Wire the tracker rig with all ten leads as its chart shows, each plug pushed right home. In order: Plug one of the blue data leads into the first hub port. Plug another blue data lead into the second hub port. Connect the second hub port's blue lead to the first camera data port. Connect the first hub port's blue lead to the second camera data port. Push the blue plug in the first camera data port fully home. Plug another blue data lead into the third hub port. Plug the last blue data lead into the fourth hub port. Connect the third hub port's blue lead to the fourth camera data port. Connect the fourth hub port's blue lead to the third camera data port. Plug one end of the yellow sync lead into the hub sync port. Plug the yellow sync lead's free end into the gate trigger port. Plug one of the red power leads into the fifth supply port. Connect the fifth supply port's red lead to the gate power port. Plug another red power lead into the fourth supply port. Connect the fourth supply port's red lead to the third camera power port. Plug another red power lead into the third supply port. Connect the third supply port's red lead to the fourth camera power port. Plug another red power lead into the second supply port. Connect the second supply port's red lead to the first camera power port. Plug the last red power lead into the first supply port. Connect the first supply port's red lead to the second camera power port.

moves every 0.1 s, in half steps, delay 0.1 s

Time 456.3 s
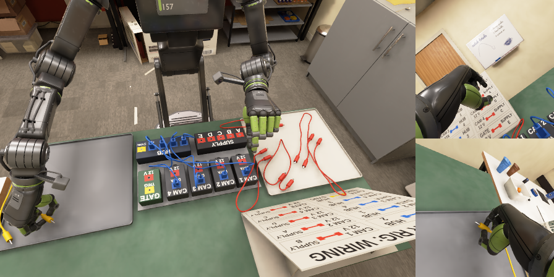C555 R395647281500600500457500410002t517534606i519558607m506545563r490542556l478541551e388595379 L531595314499568427503573568012t515473624i515434625m506457574r490459566l479461559e562617427

R502496503500520500500
R502496503500526500500
R502498503500530500500
R501498502501532502500
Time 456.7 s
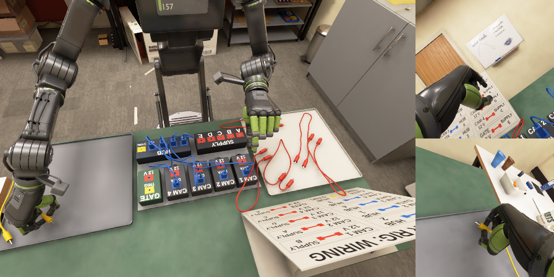C555 R395647281500600500445500416002t517534606i519558607m506545563r490543556l478541551e391596378 L531595314499568427503573568012t515473624i515434625m506457574r490459566l479461559e562617427

R501496502501534502500
R502496503500534500500
R500498504500532500500e522494482
R499500503501528502500
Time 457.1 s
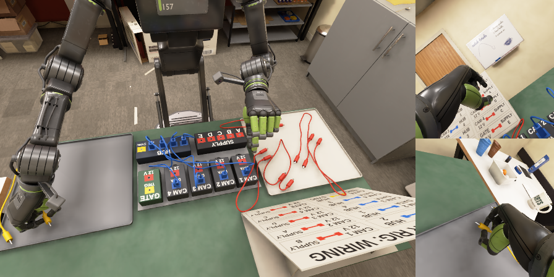C555 R395647282501600500424501435002t517534606i519558607m506545563r490543556l478541551e397596374 L531595314499568427503573568012t515473624i515434625m506457574r490459566l479461559e562617427

R499506503499520503500
R502514503498512501500
R502518503500508500500
R501514502
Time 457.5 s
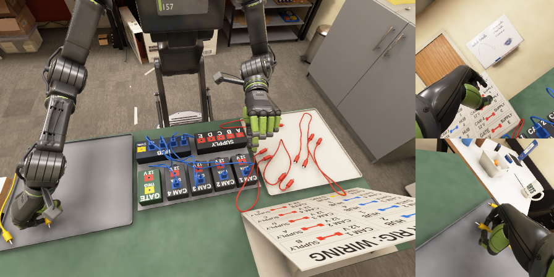C555 R394650282500600500416500446002t517534606i519558607m506545563r490543556l478541551e401596372 L531595314499568427503573568012t515473624i515434625m506457574r490459566l479461559e562617427

R501512502
R501508502
hold
R501498502
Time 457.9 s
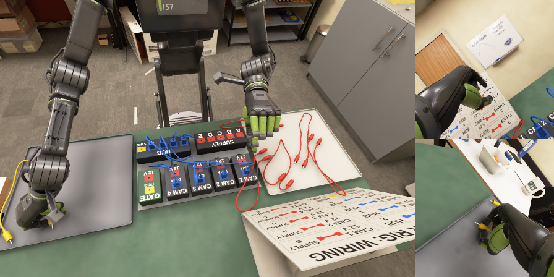C555 R394653282500600500415500447002t517534606i519558607m506545563r490543556l478541551e402596371 L531595314499568427503573568012t515473624i515434625m506457574r490459566l479461559e562617427

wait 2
Rt500502499i500498499
Rt500499500i500499500
Rt500498500i500502500
Rt500496500i500504500
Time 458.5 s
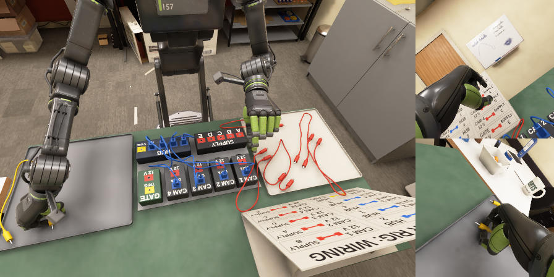C555 R394653282500600500415500447003t517534606i519558607m506545563r490543556l478541551e402596371 L531595314499568427503573568012t515473624i515434625m506457574r490459566l479461559e562617427

Rt500491501i499511500m500499503r500499502l500499502
Rt499491501i498512500m500500506r500496503l501497503
Rt500495500i498511500m500500506r500499505l500498505
Ri499506500m500500506r500499503l500499503
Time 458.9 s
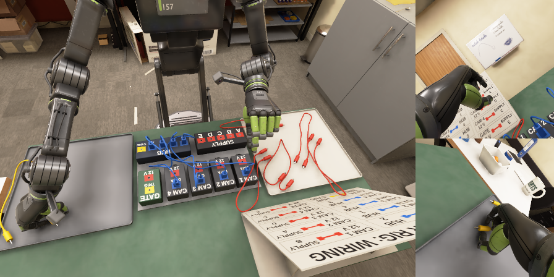C555 R394653282500600500415500447014t517526606i518567607m506544566r490542558l478540553e402596371 L531595314499568427503573568012t515473624i515434625m506457574r490459566l479461559e562617427

R502496503i500501500m500499506r500500507l500500506
R502492503t500503500i500496500m500499504r500499505l501500503
R501484502t500505499i501493499m500500498r500501500l501501499
R501472502m500500497r500500497
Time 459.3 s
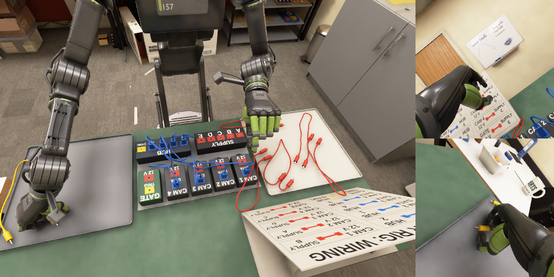C555 R394652282500600500415500447016t517526606i517570607m506543573r490540565l479539559e402596371 L531595314499568427503573568012t515473624i515434625m506457574r490459566l479461559e562617427

R501460502t500499500i500500501m500500502r500500502l500500501
R501452502t500497501r500499503l500499503
R499454503r500500502
R499466503r500500501
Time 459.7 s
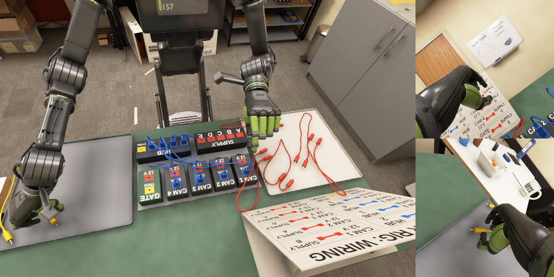C555 R394645282500600500415500447013t517527606i517568607m506543574r490540565l479539558e400595371 L531595314499568427503573568012t515473624i515434625m506457574r490459566l479461559e562617427

R501478502
hold
hold
hold
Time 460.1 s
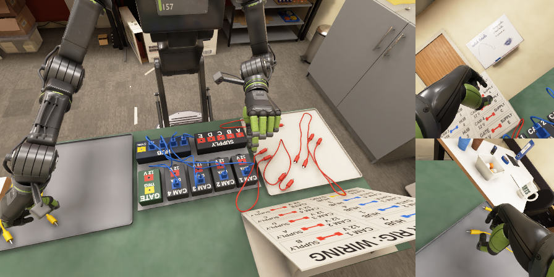C555 R394640282500600500415500447015t517526606i517568608m506543574r490540566l479539559e399594371 L531595314499568427503573568012t515473624i515434625m506457574r490459566l479461559e562617427

hold
R501484502
R501468502
R501446502
R501428502
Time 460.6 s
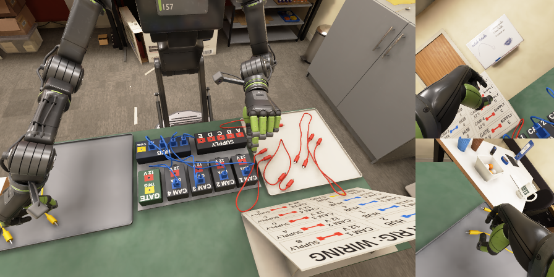C555 R394636282500600500415500447015t517526606i517568608m506543574r490540566l479539559e398593371 L531595314499568427503573568012t515473624i515434625m506457574r490459566l479461559e562617427

R501416502
R504412502e488470484
R503414501
R501422502
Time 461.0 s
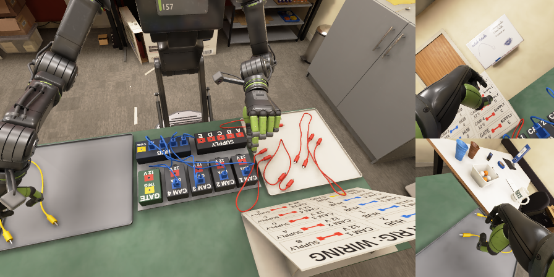C555 R394621282500600500415500447015t517526606i517568608m506543574r490540566l479539559e396589368 L531595314499568427503573568012t515473624i515434625m506457574r490459566l479461559e562617427

R502440503
R501460502
R501480502
hold
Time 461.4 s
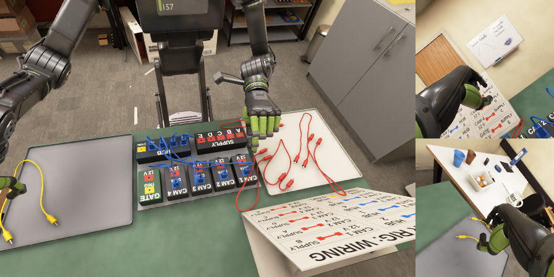C555 R394608282500600500415500447015t517526606i517568608m506543574r490540566l479539559e395584365 L531595314499568427503573568012t515473624i515434625m506457574r490459566l479461559e562617427

hold
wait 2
R503496505500494500500
R506496506503486501500
R510498508504478502500
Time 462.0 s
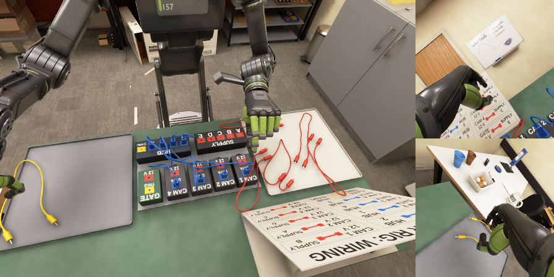C555 R395607282500600501417500445015t517526606i517568608m506543574r490540566l479539559e394584366 L531595314499568427503573568012t515473624i515434625m506457574r490459566l479461559e562617427

R515498512505470504500
R516496514506466506500
R516496514506464506500
R517498513506464506500
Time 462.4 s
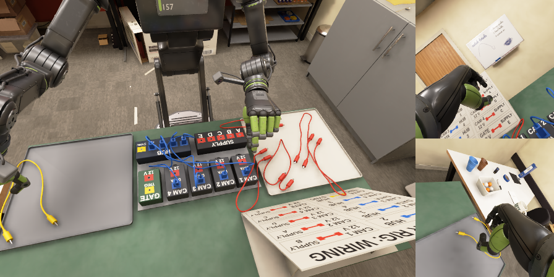C555 R397607284496600504429500430015t517526606i517568608m506543574r490540566l479539559e392585368 L531595314499568427503573568012t515473624i515434625m506457574r490459566l479461559e562617427

R517498513504464507500
R517496513504464507500
R517496513504466507500
R516498514503466505500e478494514
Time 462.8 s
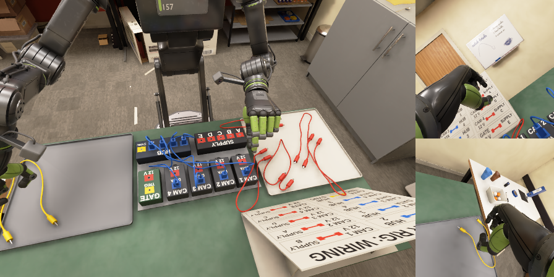C555 R400607286490599506451500413015t517526606i517568608m506543574r490540566l479539559e388586371 L531595314499568427503573568012t515473624i515434625m506457574r490459566l479461559e562617427

R516498514501464506500
R516496514503464508500
R518498514503464508500
R516496514500466507500
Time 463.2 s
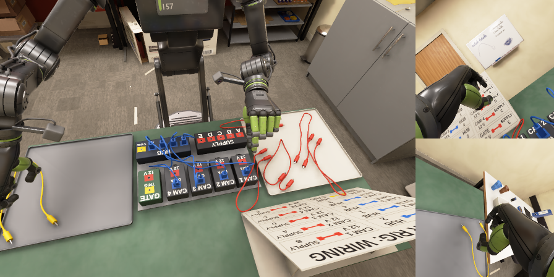C555 R403608289482598504476500403015t517526606i517568608m506543574r490540566l479539559e383585375 L531595314499568427503573568012t515473624i515434625m506457574r490459566l479461559e562617427

R517496516500466507500
R517496516500464507500
R516498514500464507500
R516498514500466507500
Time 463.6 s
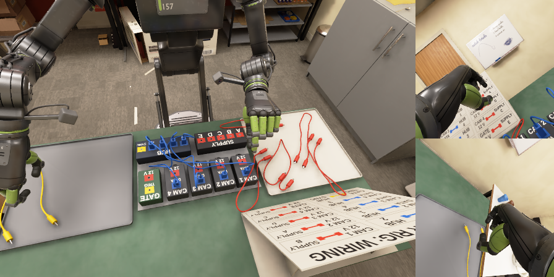C555 R406607291476597499503500400015t517526606i517568608m506543574r490540566l479539559e379585378 L531595314499568427503573568012t515473624i515434625m506457574r490459566l479461559e562617427

R517498516500464507500
R517496516498464508500
R517498516497464507500
R514498515497466507500
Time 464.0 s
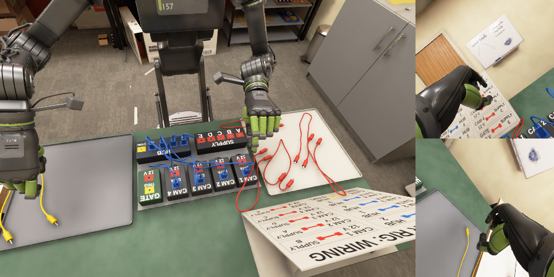C555 R409607294471595491530500405015t517526606i517568608m506543574r490540566l479539559e375583381 L531595314499568427503573568012t515473624i515434625m506457574r490459566l479461559e562617427

R514496515497466507500
R517498516497464507500
R517498516494464506500
R515498517494466506500
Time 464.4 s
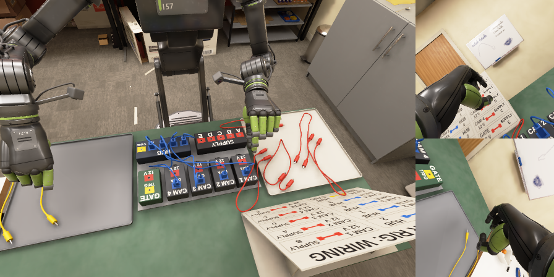C555 R412607296470593481554500416015t517526606i517568608m506543574r490540566l479539559e371582385 L531595314499568427503573568012t515473624i515434625m506457574r490459566l479461559e562616427

R515496517494466506500
R514496515494464506500
R514498515493464504500
R514498515493464504500
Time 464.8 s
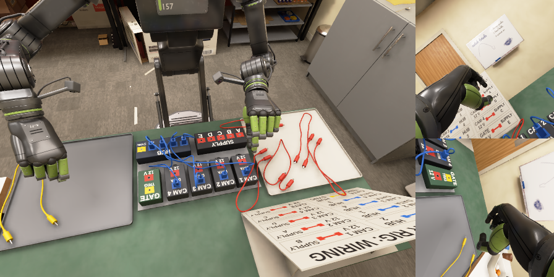C555 R415607299472591469575500434015t517526606i517568608m506543574r490540566l479539559e367579388 L531595314499568427503573568012t515473624i515434625m506457574r490459566l479461559e562616427

R512498516493466504500
R512498516495466503500
R511496514494468501500
R509498511494474501500
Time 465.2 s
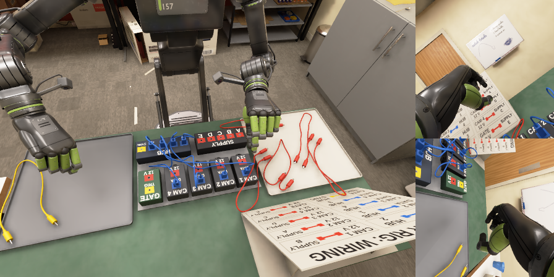C555 R418607302480588457591500459015t517526606i517568608m506543574r490540566l479539559e363576392 L531595314499568427503573568012t515473624i515434625m506457574r490459566l479461559e562616427

R507498507497484502500
R505496504498492501500
hold
hold
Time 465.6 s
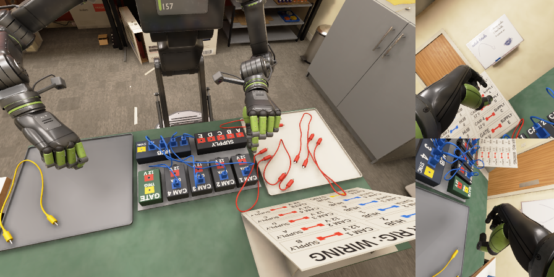C555 R420607303484587452595500469015t517526606i517568608m506543574r490540566l479539559e362575392 L531595314499568427503573568012t515473624i515434625m506457574r490459566l479461559e562616427

hold
B499495502
B498486507
B497476512
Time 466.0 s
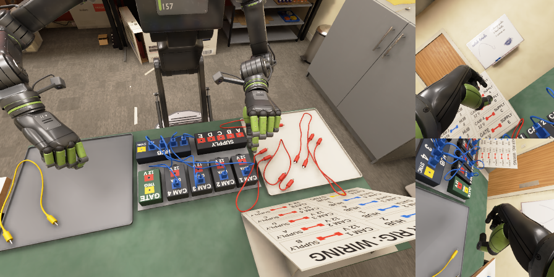C555 R420607303484587452595500469015t517526606i517568608m506543574r490540566l479539559e362575392 L531596315499568427502573568012t515473624i515434625m506457574r490459566l479461559e561616427

B496466516
R491502501 B494458520
B494451524
B493447526
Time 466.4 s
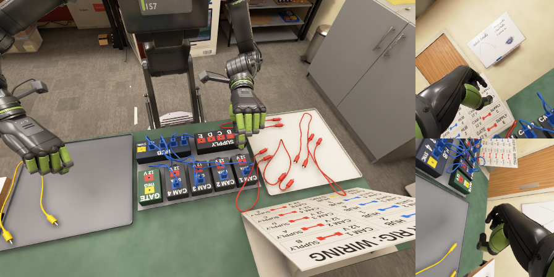C555 R411608298487587452597500474015t517526606i517568608m506543574r490540566l479539559e350575386 L522595316503568427499573568012t515473624i515434625m506457574r490459566l479461559e548617430

B493443527
B493441528
B493441529
B493443528
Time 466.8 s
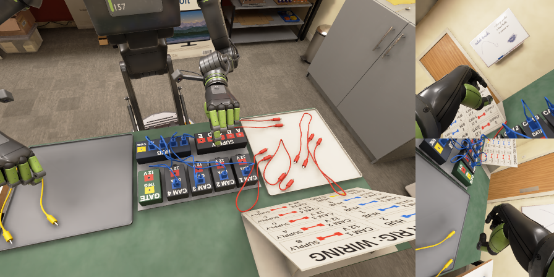C555 R399607290491587451598500483015t517526606i517568608m506543574r490540566l479539559e331575373 L507595318509568427493573568012t515473624i515434625m506457574r490459566l479461559e525616433

B494447526
B494452524
B494458521
B495466516
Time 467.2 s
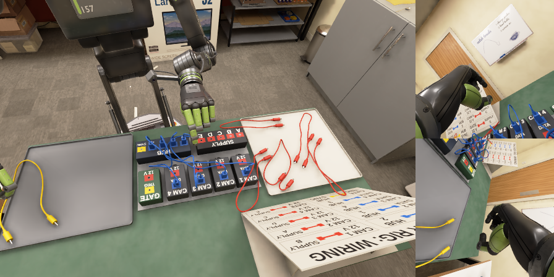C555 R388608282495587450600500490015t517526606i517568608m506543574r490540566l479539559e315576359 L495595318515568428488573567012t515473624i515434625m506457574r490459566l479461559e503616435

B497475512
B498485507
hold
hold
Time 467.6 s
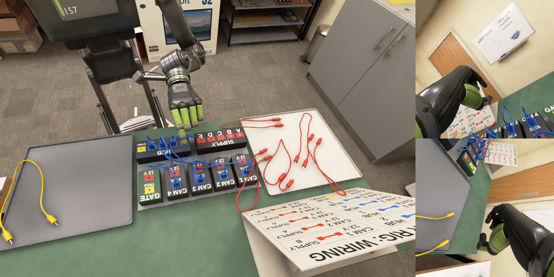C555 R384608279497587450600500494015t517526606i517568608m506543574r490540566l479539559e307576351 L489595318517568429486573566012t515473624i515434625m506457574r490459566l479461559e491616435

hold
hold
hold
R496498500
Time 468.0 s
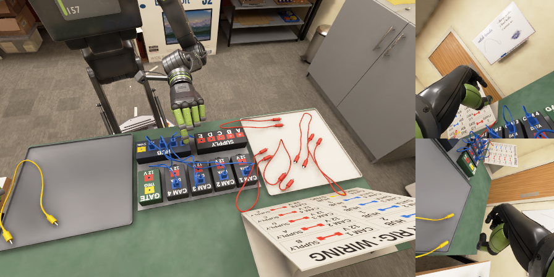C555 R384608279497587450600500494015t517526606i517568608m506543574r490540566l479539559e306575352 L490595318517568429486573566012t515473624i515434625m506457574r490459566l479461559e491616435

hold
hold
R502498503t500501500i500499500 L502498503
R505506504502494499500t500502499i500498499m500500499
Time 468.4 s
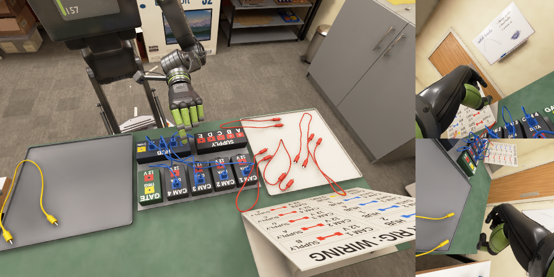C555 R384608279497587450600500494015t517526606i517568608m506543574r490540566l479539559e306575351 L489595318517568429486573566012t515473624i515434625m506457574r490459566l479461559e491616435

R508516502504488500500t500501500i500499500m500501500
R514530503506478501500t500503499i500498499m500500499r500500499
R519540505507470500500t500500501i500500501m500500501r499500500
R519540505508466502500
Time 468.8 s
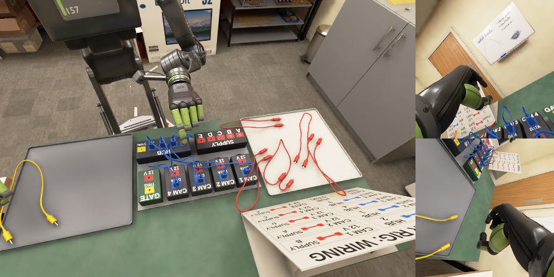C555 R386613279503588453600500506012t517528606i517567607m506544574r490540565l479539559e308577351 L489595318517568429486573566012t515473624i515434625m506457574r490459566l479461559e491617435

R517534504508466502500r500500501
R514528503507464500500t500499500
R511524503506464501500
R511522503506464501500
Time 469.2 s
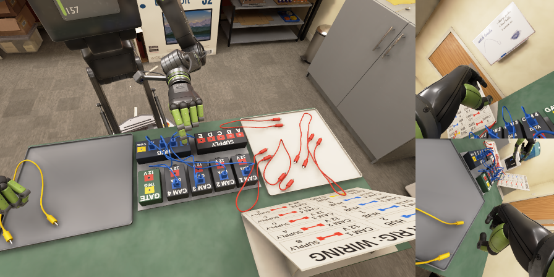C555 R391622280515591462593500536013t517527607i517567608m506543575r490540566l479539559e317583346 L489595318517568429486573566012t515473624i515434625m506457574r490459566l479461559e491617435

R512522504505464504500
R514522503505464504500
R513522502505464504500
R513522502505466504500
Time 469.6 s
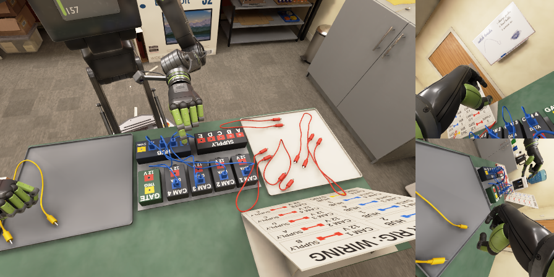C555 R393627280522593471580500560014t517527606i517567608m506543575r490540566l479539559e327584340 L489595318517568429486573566012t515473624i515434625m506457574r490459566l479461559e491617435

R511522503505466504500
R511522503503466505500
R511522503503466505500
R509516504502474503500
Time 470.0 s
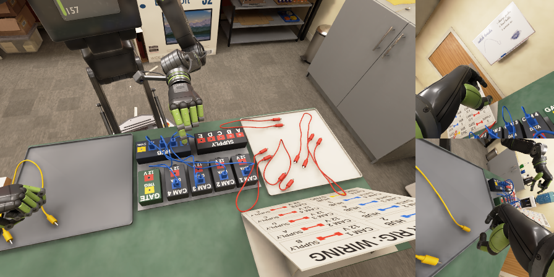C555 R396632281525594479564500577014t517527606i517567608m506543575r490540566l479539559e336584336 L489595318517568429486573566012t515473624i515434625m506457574r490459566l479461559e491617435

R507508503501484502500
R504502502501492502500
hold
hold
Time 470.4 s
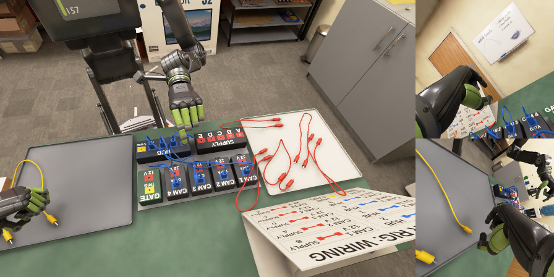C555 R397634281526595483555500584014t517527606i517567608m506543575r490540566l479539559e343582333 L489595318517568429486573566012t515473624i515434625m506457574r490459566l479461559e491617435

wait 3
R499498503
hold
R500498504
hold
hold
R501502502495500496500
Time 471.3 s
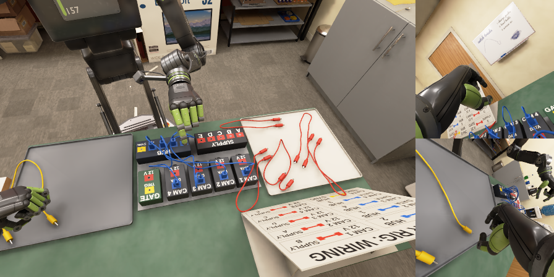C555 R397634281526595483555500583014t517527606i517567608m506543575r490540566l479539559e343582333 L489595318517568429486573566012t515473624i515434625m506457574r490459566l479461559e491617435

R499510503492500491500
R497520502491500485500
R497528502486500478500
R497532502481500474500
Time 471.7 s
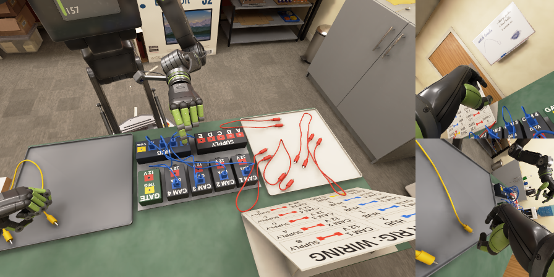C555 R397637281532592479555500583014t517527606i517567608m506543575r490540566l479539559e340585335 L489595318517568429486573566012t515473624i515434625m506457574r490459566l479461559e491617435

R497534502481500474500
R497534502483500476500
R499532503484500477500
R499528503487500482500
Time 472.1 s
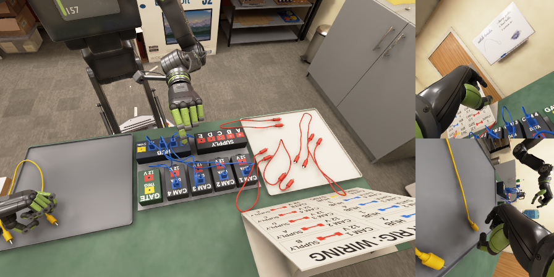C555 R397645280551579467555500583014t517527606i517567608m506543575r490540566l479539559e335593343 L489595318517568429486573566012t515473624i515434625m506457574r490459566l479461559e491617435

R499524503491500489500
R501518502494500494500
R499514503
R501510502
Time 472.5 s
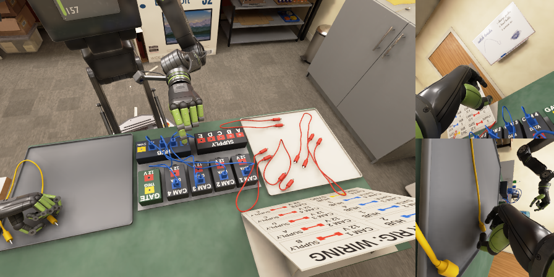C555 R397650280557573462555500584014t517527606i517567608m506543575r490540566l479539559e336595344 L489595318517568429486573566012t515473624i515434625m506457574r490459566l479461559e491617435

R501506502
hold
hold
Rt501505500i501495500
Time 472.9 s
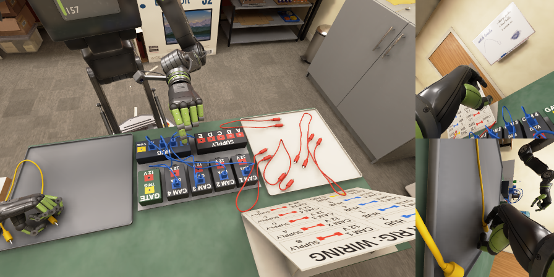C555 R397652280557573462555500584014t517527606i517567608m506543575r490540566l479539559e337595344 L489595318517568429486573566012t515473624i515434625m506457574r490459566l479461559e491617435

hold
Ri501495500
Ri500494500
hold
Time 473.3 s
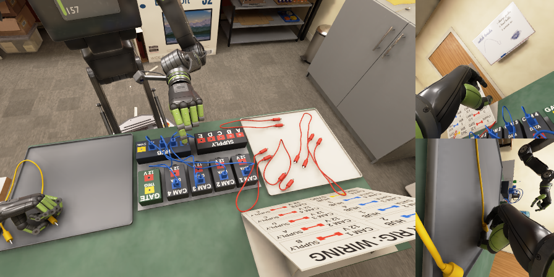C555 R397652280557573462555500584008t518531606i518564608m506543575r490540566l479539559e337595344 L489595318517568429486573566012t515473624i515434625m506457574r490459566l479461559e491617435

Rt500497500i501494500
Ri501494499
Ri501494499
Ri501494499
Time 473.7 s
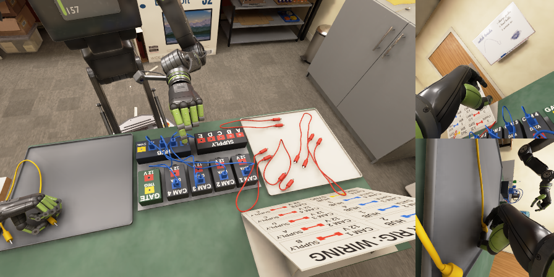C555 R397652280557573462555500584007t518529606i518559608m506543575r490540566l479539559e337595344 L489595318517568429486573566012t515473624i515434625m506457574r490459566l479461559e491617435

Ri501495500
Ri501495500
Ri501495500
Rt500508497i501493495m500500498r500500499l500500499
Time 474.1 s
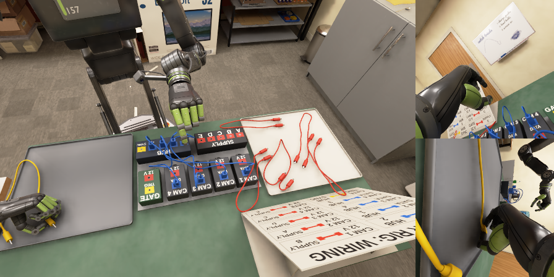C555 R397651280557573462555500584006t518529606i519555609m506543575r490540566l479539559e337595344 L489595318517568429486573566012t515473624i515434625m506457574r490459566l479461559e491617435

Rt501517493i502486490m500500497r500500497l500500498
Rt502522489i504482486m500500497l501500497
Rm500500497r500500497l501501497
Rt502520488i504478484m500500497r500500497
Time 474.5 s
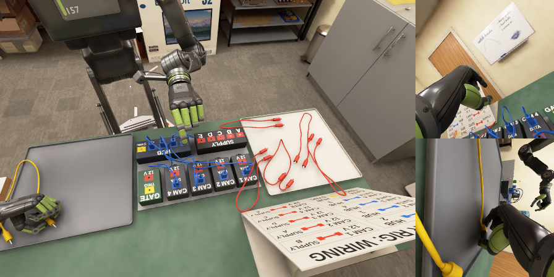C555 R397651280557573462555500583002t517532607i519555609m506543572r490540564l479539557e337595344 L489595318517568429486573566012t515473624i515434625m506457574r490459566l479461559e491617435

R500500504m500500497r500500497l501501498
R500494504t503520487i505478484m500500497r500500497l500500498
R502486503
R502474503t502518488i504479484m500500497r500500497l500500498e486490497
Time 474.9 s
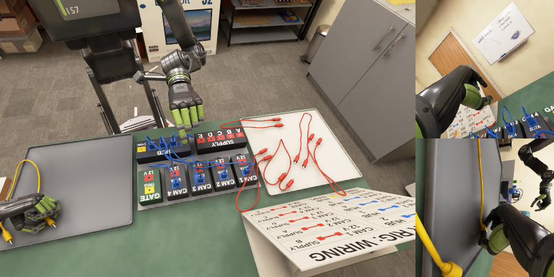C555 R397651280557573462555500584002t518533608i519555610m507544568r490540560l479540554e336595344 L489595318517568429486573566012t515473624i515434625m506457574r490459566l479461559e491617435

R499464503t501514491i504483488m500500497l500501498
R499464503t500509493i503487491m500500497r500501497l500501498
R502472503t500509494i502488492m500500497l500501498
R501482502m500501498
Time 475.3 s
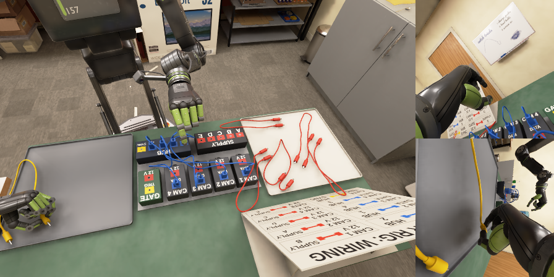C555 R397645280557573462555501583002t518533608i518555610m507544565r491540557l479541552e333593344 L489595318517568429486573566012t515473624i515434625m506457574r490459566l479461559e491617435

Rr499502499l500501499
hold
hold
hold
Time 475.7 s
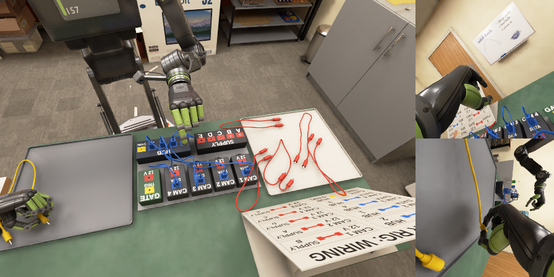C555 R397643280557573462555500584002t518533607i521555610m507545563r490542556l478542551e332593344 L489595318517568429486573566012t515473624i515434625m506457574r490459566l479461559e491617435

R506496506502504503500 L504504510501504494500
R512494512506510506500 L506514517503508489500
R519492519509518511500 L509526530506512482500
R526492526511526514500 L513534539506514475500
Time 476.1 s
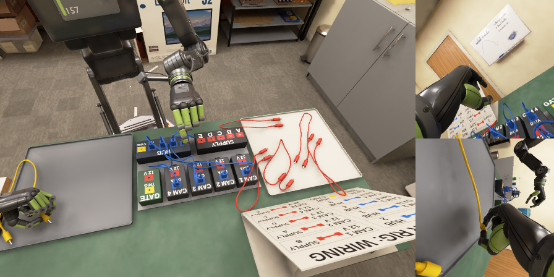C555 R398643281552576462559500580002t518533607i521555610m507545563r490542556l478542551e331593345 L490598320518568429493573568012t515473624i515434625m506457574r490459566l479461559e494616438

R530490529513530513500 L515540543506518472500
R530490529515530512500 L514540545505518471500
R530490526517530513500 L513542544505518471500
R529492524517530513500 L513540539504518472500
